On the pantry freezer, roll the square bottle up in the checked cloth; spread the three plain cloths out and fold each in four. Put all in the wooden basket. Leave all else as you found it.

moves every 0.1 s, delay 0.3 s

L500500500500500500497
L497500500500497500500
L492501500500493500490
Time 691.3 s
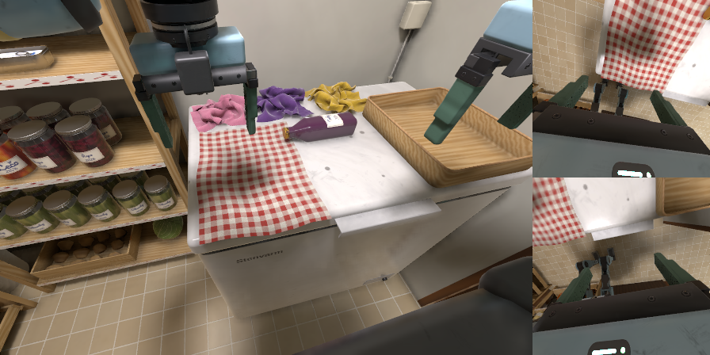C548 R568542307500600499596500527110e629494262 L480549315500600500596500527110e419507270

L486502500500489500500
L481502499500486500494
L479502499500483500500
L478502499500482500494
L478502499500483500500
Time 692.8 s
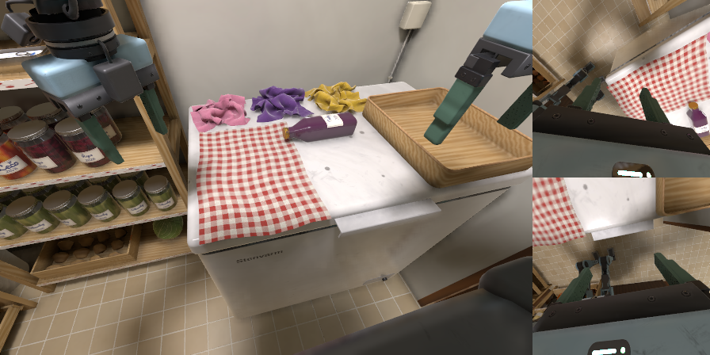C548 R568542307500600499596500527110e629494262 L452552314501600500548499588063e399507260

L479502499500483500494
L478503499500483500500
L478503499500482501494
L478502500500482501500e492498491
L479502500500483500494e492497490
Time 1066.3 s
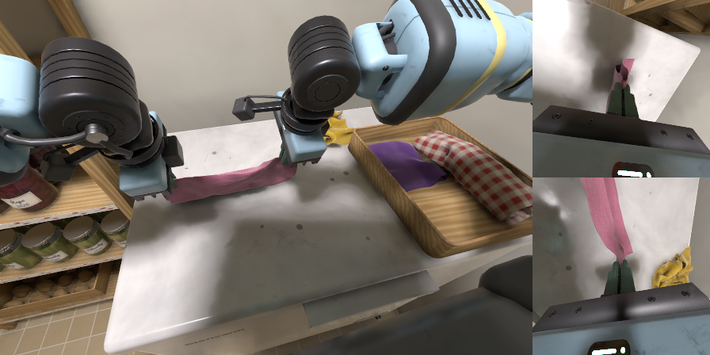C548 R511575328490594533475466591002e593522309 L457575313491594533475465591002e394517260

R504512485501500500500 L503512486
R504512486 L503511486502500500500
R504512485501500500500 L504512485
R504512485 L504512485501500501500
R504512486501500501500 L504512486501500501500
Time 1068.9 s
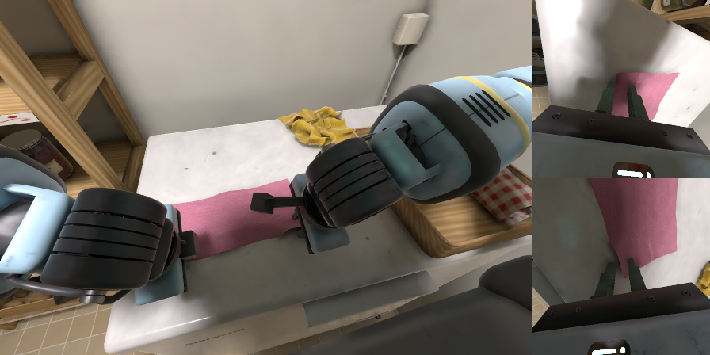C548 R518593301491595531475468591023e595529310 L464593287491595530474469592023e394524263

R501491496493500498500 L501491495493500498500
R501488498494500498503 L501488498494500498503
R501487499495500498500 L500487499495500499500
R500487499496500499500 L500487499495500499500
R500487499496500499500 L500487500496500499500
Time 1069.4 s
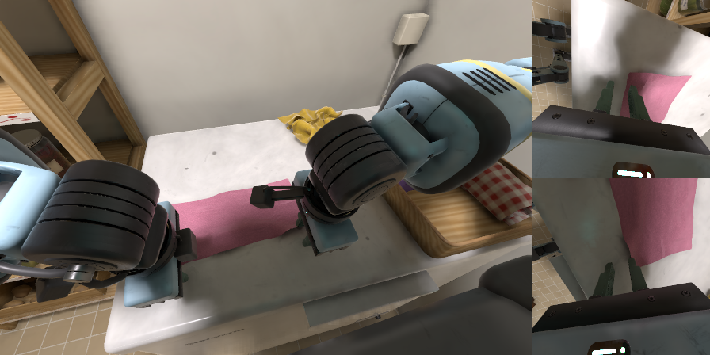C548 R519590297495598517474482595026e596527309 L466590282495598517474482595026e393523262

R500487499496500499500 L501487500497500499500
R500492500 L500492499498500499500e501495498
R500498500 Le500496498
Re500496499 L500500500
hold
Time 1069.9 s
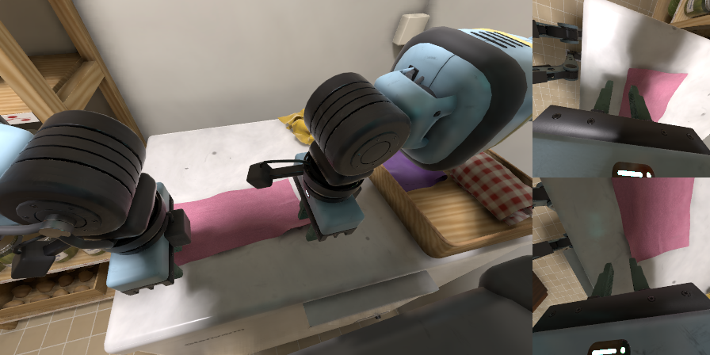C548 R519582296498600508474492596029e596524309 L466582281498600508474492596029e393521260

hold
R497499501499503500503 L495498500
R494497503499508500506 L488496500499500500504
R491496505498512500500 L482493501498500500500
R489496506498515500504 L479491501498500500503
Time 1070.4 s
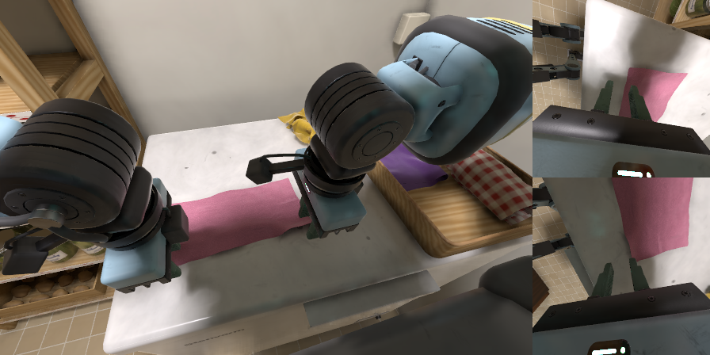C548 R519581296498600508474492596029e596522308 L466581281498600507473493596029e393519260

R489497506498517500500 L479491500
R489498505498517501503 L479492500499500500500
R488498505498516501500 L479492500498500500500
R487498505498516500504 L479492500498499500504e487499484
R487499505498516500500 L479492500498499500500e488498484
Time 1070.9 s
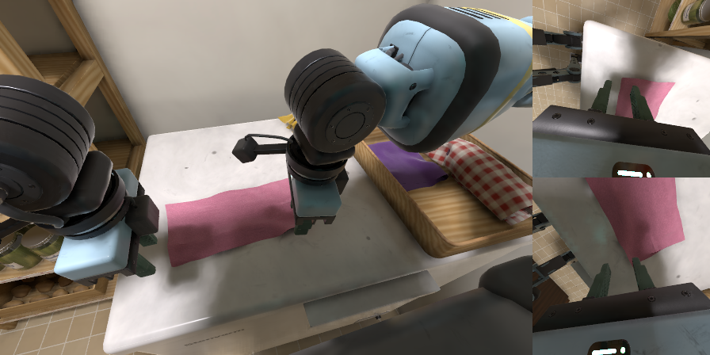C548 R515579298499600505494495600039e591521310 L458578281498600505473495596034e385519253

R488500505498517500503 L480493500e488499484
R488500505498517500500 L481494500499500500500
R487499505498516500504 L481494500498500500503
R487500505499516500500 L482494500
R488501505500516500503 L483495500
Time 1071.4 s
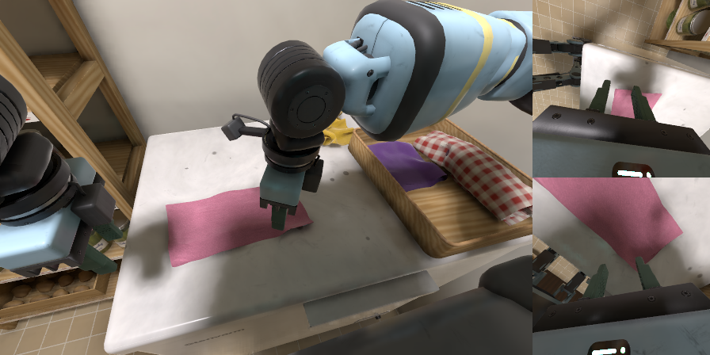C548 R508579301500600502525498597049e585521311 L446574281499600502473498596038e378520244

R488501505500516500500e489496501 L483495500
R487502505500517501503e489497501 L483495500
R487503504500517501500e487499501 L484495500
R487504504499516500504e487499501 L484496500500500500503
R487504504499516500500 L484496500
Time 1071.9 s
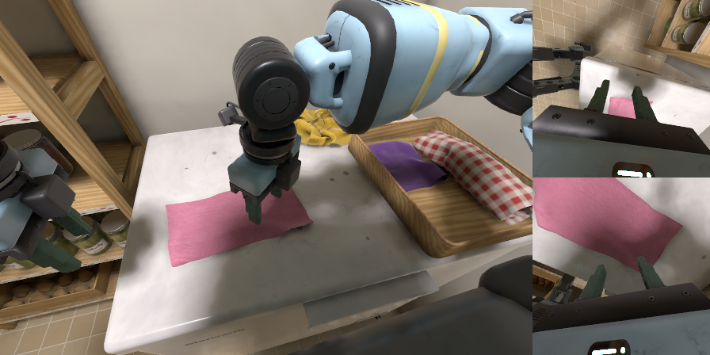C548 R501579304500600500557500582056e578520312 L435570281499600500473500596041e373521237

R487505504500516500503 L485496500
R487506504500516500500 L485496500
R486506504500516500500 L485497500
R487507504500515500500 L487498499
R489506503500514500504 L489498499
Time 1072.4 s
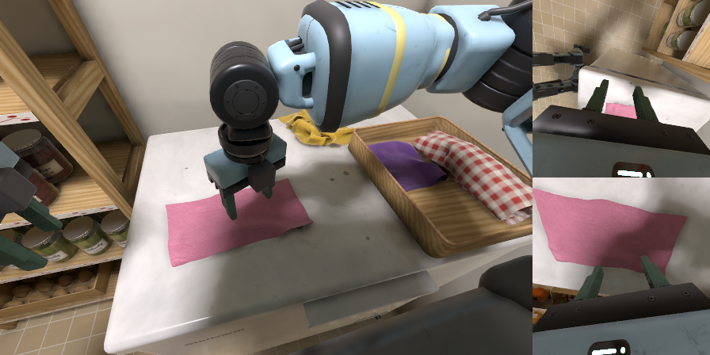C548 R493581306500600500580500560066e571519313 L427568281500600500473500596044e370522230

R492505502500511500500 L491498500
R494504501500507500500 L494499500
R497502501
hold
R500500500500500500500
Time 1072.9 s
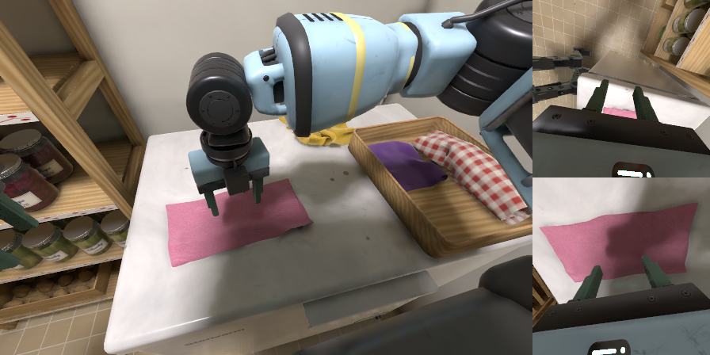C548 R487584308500600500592500538070e564521313 L420566280499600500473500596044e368524226

hold
R500501500
R500506500500501500500
R499511501e497501500
R499514501500501500500e496503501 Le501496499
R499514501500502499500
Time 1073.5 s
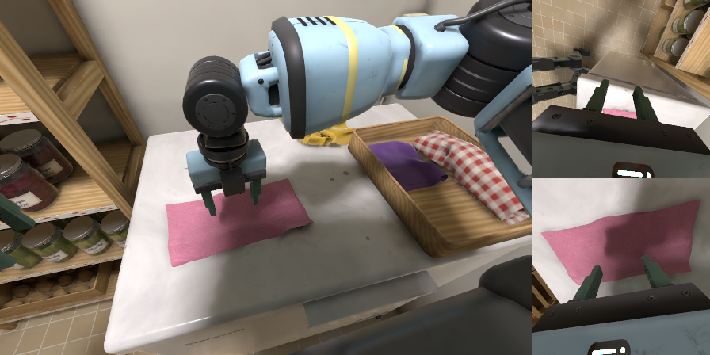C548 R486586308500600500594500534070e563521313 L419566280499600500473500596044e368524225

R500514501500502499500
R500514501501502500500
R500508500
R500502500
hold
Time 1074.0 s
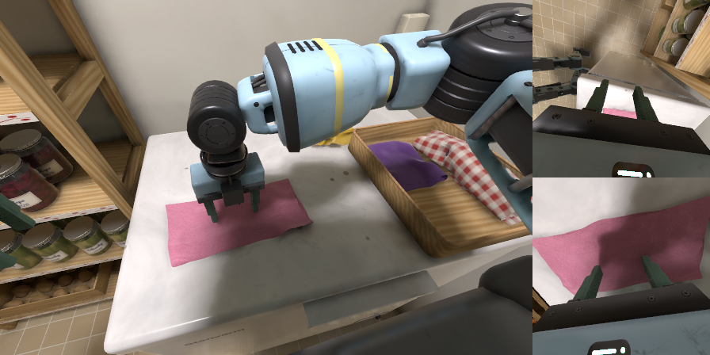C548 R486593308501600500595499531070e562524314 L419566280499600500473500596044e368523225

hold
R500501500
R500503500500500499500
R500504500
R500504500
R500505500
R500505500
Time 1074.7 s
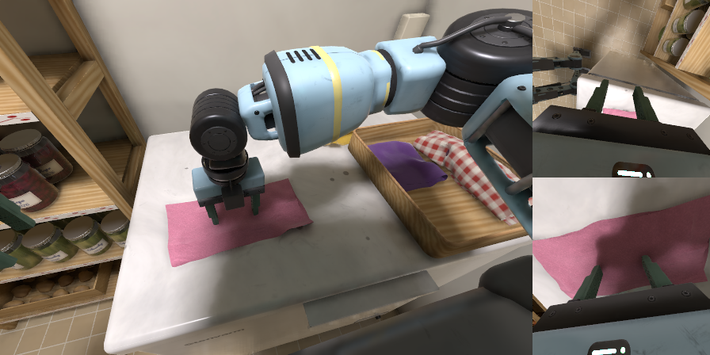C548 R486595308501600501595499530070e561525314 L419566280499600500473500596044e368523225

R500505499
hold
hold
hold
hold
R500505499499499500500
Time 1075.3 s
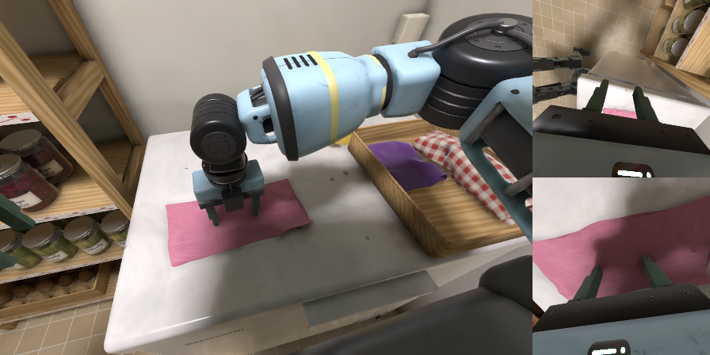C548 R486597309501600501595498530070e561526314 L419566280499600500473500596044e368523225

R500505499499499500495
R500504500
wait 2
R501505500499500500495
hold
R500504499
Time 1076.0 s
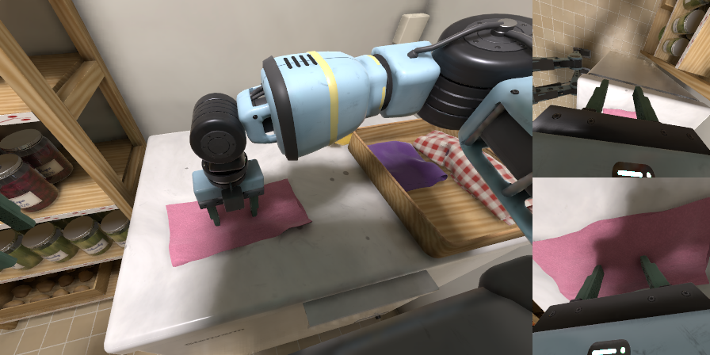C548 R486597309501600500595499531065e561526315 L419566280499600500473500596044e368523225

hold
R500504500500500500496
hold
hold
R501505500
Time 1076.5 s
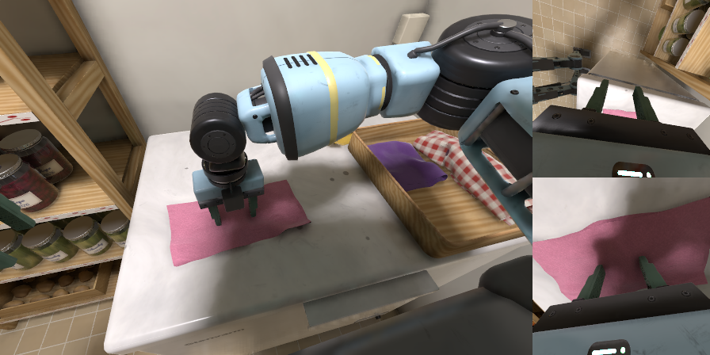C548 R486597309501600500595499531057e561526314 L419566280499600500473500596044e368523225

R501505500499500500495
hold
R500504499
hold
R500505500500500500496
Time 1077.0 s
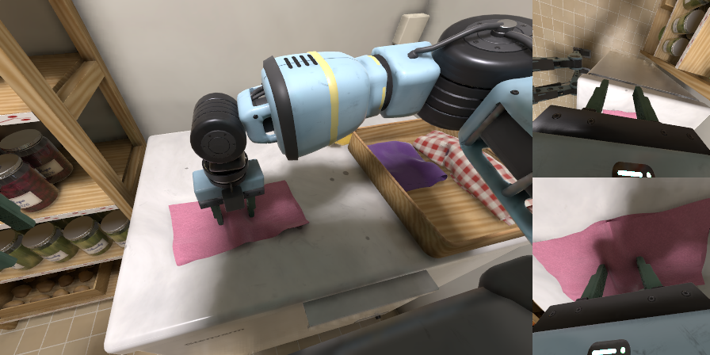C548 R486597309501600500595499531052e561526315 L419566280499600500473500596044e368523225

hold
hold
R500504500
R501504500499500500495
hold
R500505499
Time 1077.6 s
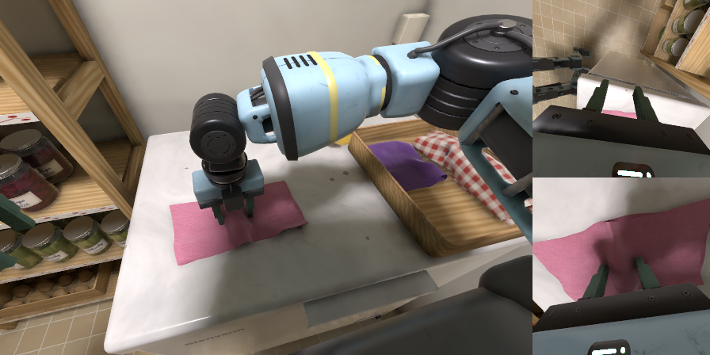C548 R486597309501600500595499531049e561526315 L419566280499600500473500596044e368523225

hold
R500505500500500500495
hold
R501504499
hold
R500505500499500500496
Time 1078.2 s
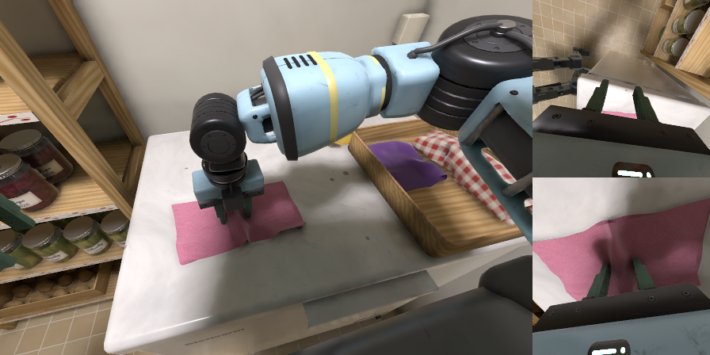C548 R486597309501600500595499531040e561526315 L419566280499600500473500596044e368523225

hold
hold
hold
R501504500500500500495
hold
hold
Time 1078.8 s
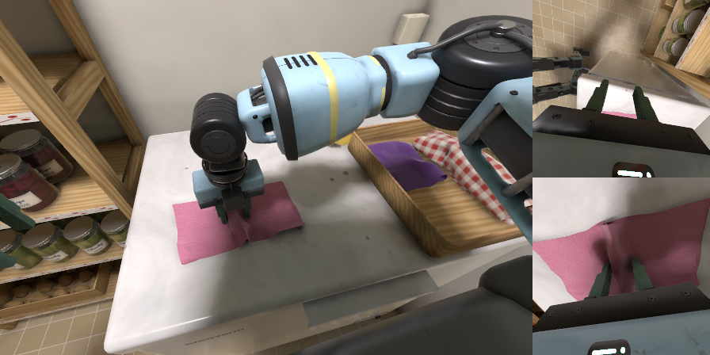C548 R486597309501600500595499531036e561526315 L419566280499600500473500596044e368523225

R500505499
R500505499499501500495
hold
hold
hold
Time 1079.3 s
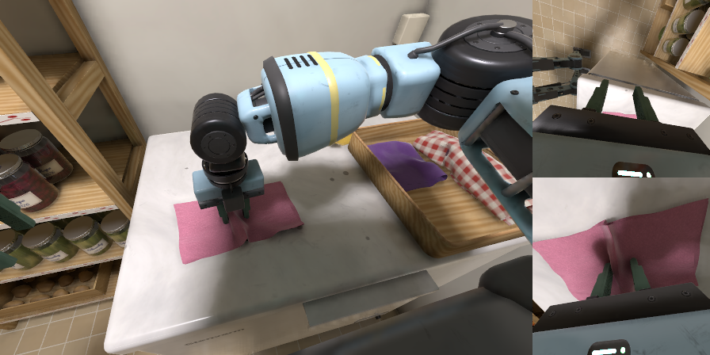C548 R486597309501600500595499531027e561526315 L419566280499600500473500596044e368523225

R501504500500500500495
hold
R500505500
hold
R500505500499500500495
hold
R500504499
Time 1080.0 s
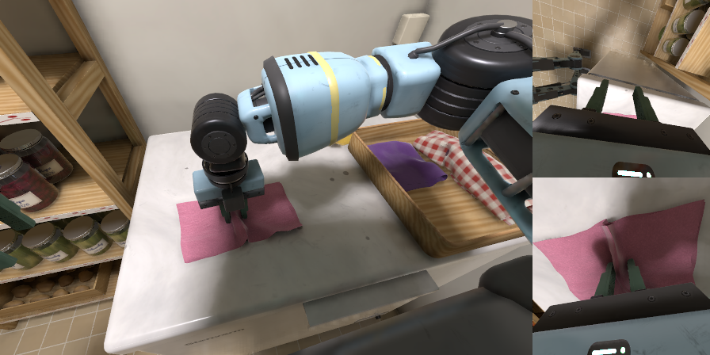C548 R486597309501600500595499530022e561526315 L419566280499600500473500596044e368523225

hold
R500505500500500500495
hold
R500504500
hold
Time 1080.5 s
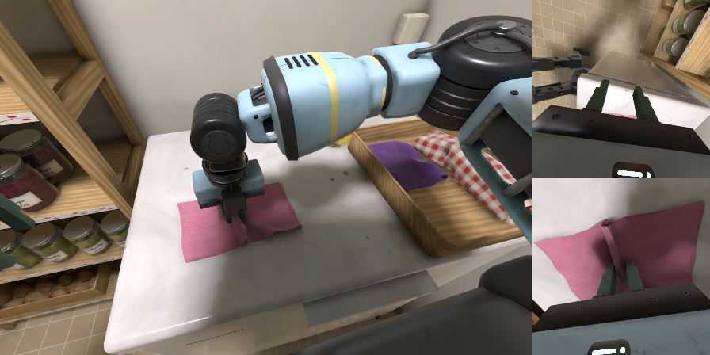C548 R486597309501600500595499530014e561526315 L419566280499600500473500596044e368523225

R500504499499500500494
hold
R500505500500500500497
hold
R500504499499500500497
hold
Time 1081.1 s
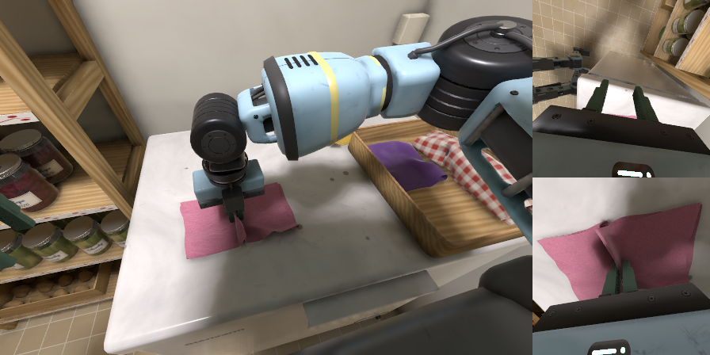C548 R486597309501600500595499530007e561526315 L419566280499600500473500596044e368523225

hold
R500505500
hold
hold
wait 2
R500504500
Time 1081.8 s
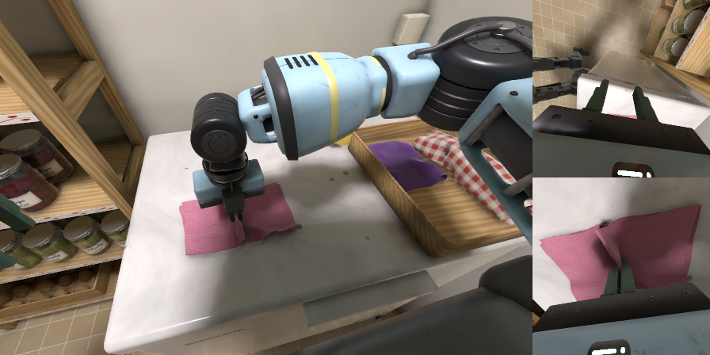C548 R486597309501600500595499530003e561526315 L419566280499600500473500596044e368523225

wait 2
R500500499500500500500
R500495499
R499489500500500501500
R499484500
R499482499500500501500
R498482499500500502500
R498482500
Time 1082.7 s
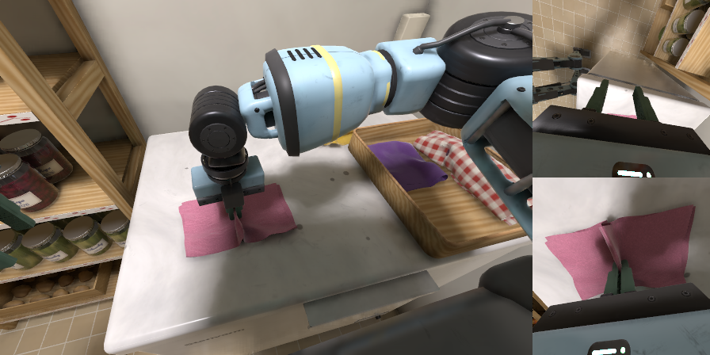C548 R486593308500600500595500530003e562525314 L419566280499600500473500596044e368523225

R497482500499500501500
R497483499499500501500
R497483499500500501500e500488497
R497482499500500501500
R496483499499501502500
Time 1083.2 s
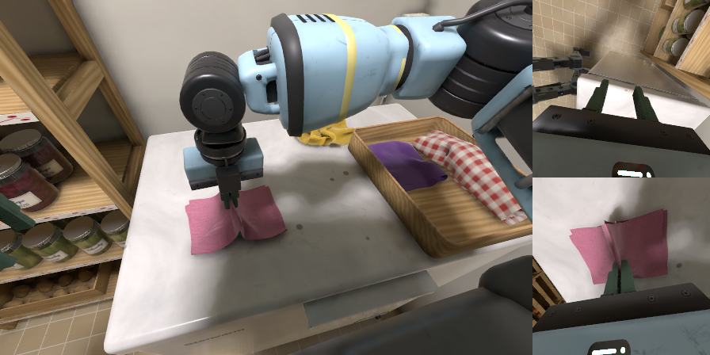C548 R484583308498600499595502530003e563521314 L419566280499600500473500596044e368523225

R496483499
R496483499500500502500
R494483498500500503500
R493484498499501503500
R493485498499500503500
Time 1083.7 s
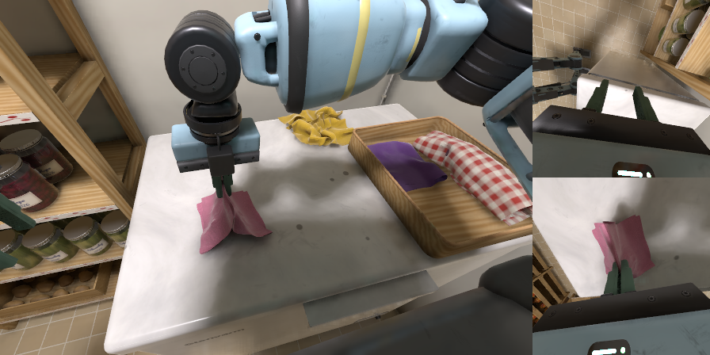C548 R482574307495600498595505529003e563517312 L419567280499600500473500596044e368523225

R493487499499500503500
R495490499
R496494499499500502500
R498497499
hold
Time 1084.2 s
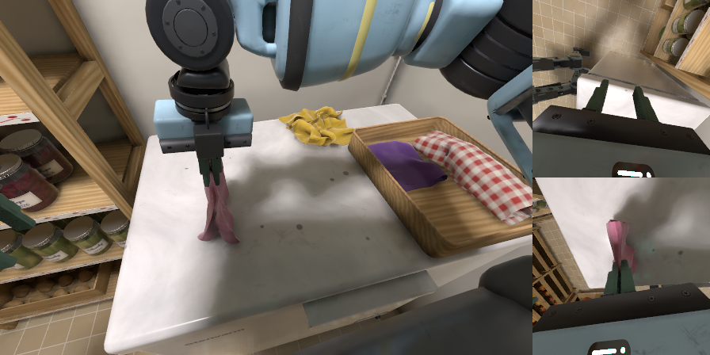C548 R479566306490599497595511529003e562514311 L419567280499600500473500596044e368523225

R500500500
hold
hold
hold
hold
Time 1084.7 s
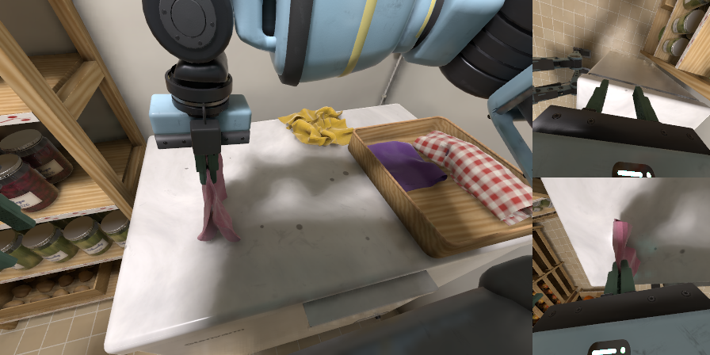C548 R478565306488599496595512529003e562514311 L419567280499600500473500596044e368523225

hold
hold
hold
hold
hold
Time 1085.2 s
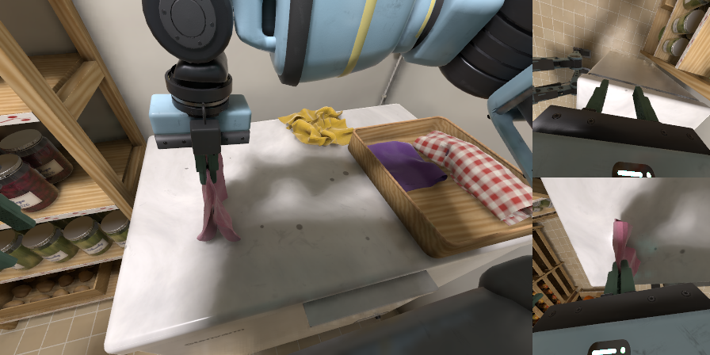C548 R478565306488599496595512529003e562514311 L419567280499600500473500596044e368523225

hold
hold
hold
hold
hold
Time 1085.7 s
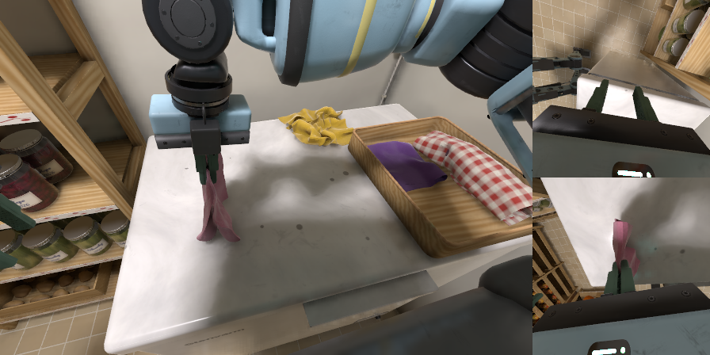C548 R478565306488599496595512529003e562514311 L419567280499600500473500596044e368523225

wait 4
R501503501499501503500
R503507502499502506500
R507510503498502508500
R511511503498501509500e527510502
R514511504498501508500
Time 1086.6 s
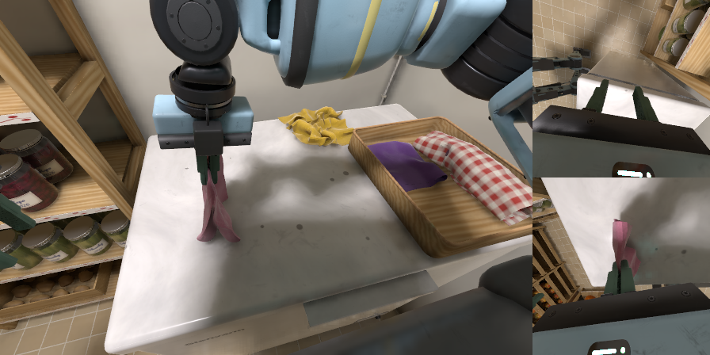C548 R478566307485599496595515528003e563515312 L419567280499600500473500596044e368523225

R516509504498500507500
R517508505498500507500
R517508505498500506500
R517508505499500506500
R517508504499500505500
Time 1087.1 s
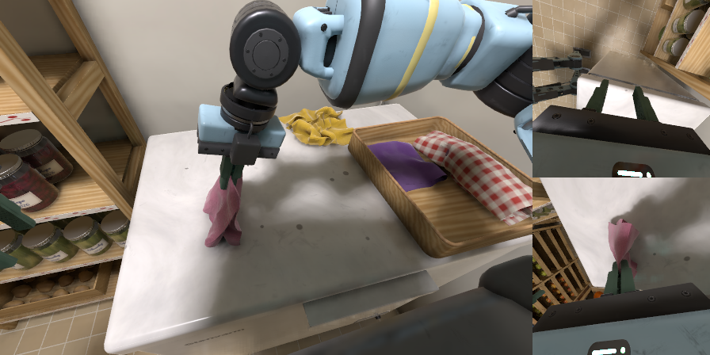C548 R485571308471595492592530525003e577521313 L419567280499600500473500596044e368523225

R517508504499500505500
R517508505499500504500
R517508505499500504500
R517508505499500504500
R517508505499500504500
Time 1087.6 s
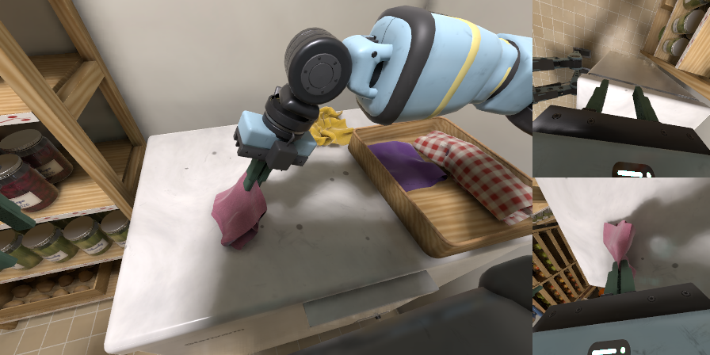C548 R495576311461591490588540524003e592528311 L419566280499600500473500596044e368523225

R517509504499500503500e520506491
R517510504499500503500
R517510505499500503500
R517510505499500503500
R516510504
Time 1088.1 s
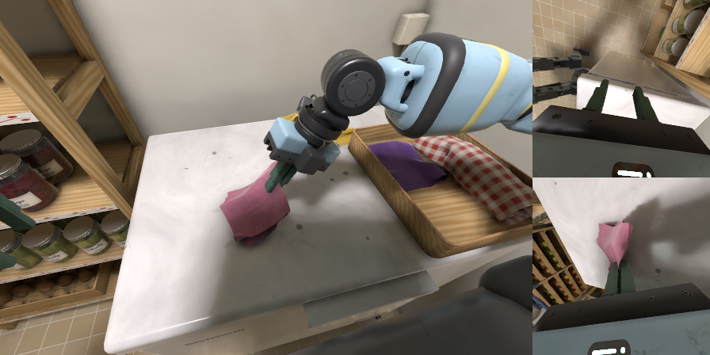C548 R504580313455588488585547524003e604534306 L419566280499600500473500596044e368523225

R515511504499500502500
R515512504499500503500
R516512504499500503500
R516512504500500503500
R513512504500500502500
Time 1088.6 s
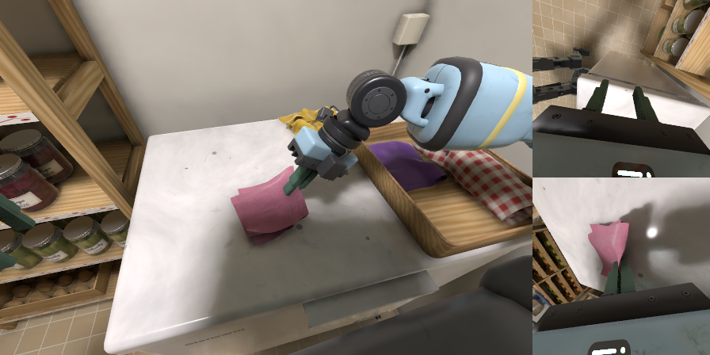C548 R513586316450585486582552523003e614539301 L419566280499600500473500596044e368523225

R511511503499500502500
R509508503
R507506502500500501500
R503503501
hold
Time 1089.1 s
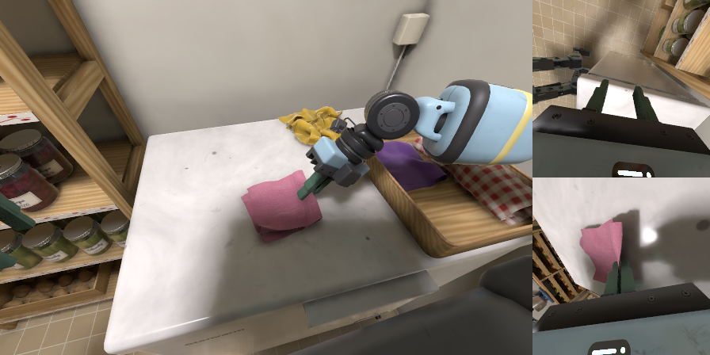C548 R520592318446583485580556522003e621543296 L419566280499600500473500596044e368523225

hold
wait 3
R500499500
R501495499
R502490498
R503485497500500499500
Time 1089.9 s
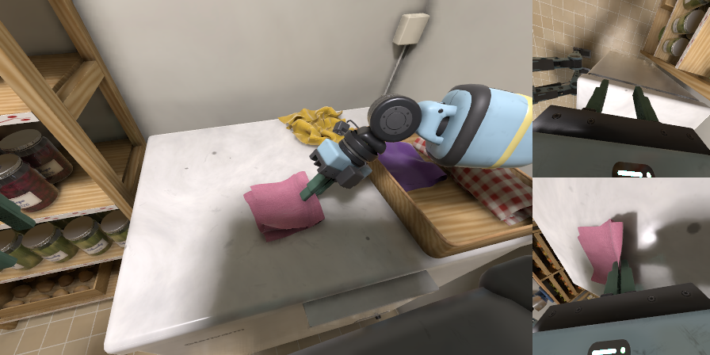C548 R521593318445582485579557522003e622544295 L419566280499600500473500596044e368523225

R505481497500500498500e504489497
R507480496500500498500
R508480495500500498500
R509481495
R510482495501500498500
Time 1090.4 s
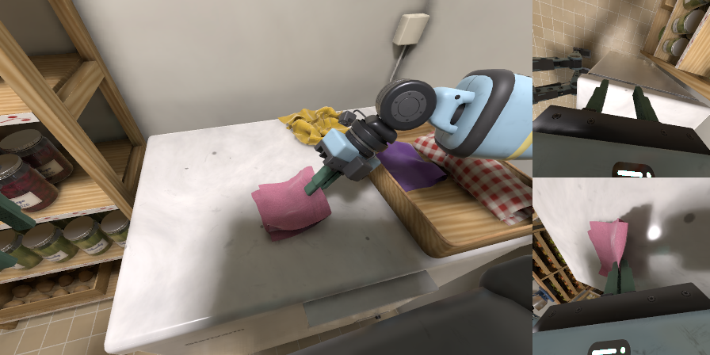C548 R523586317447583485580555522003e623541294 L419567280499600500473500596044e368523225

R511482494501500498500
R511482494500500498500
R512483495500500497500
R514484495500501497500
R515485495501501498500
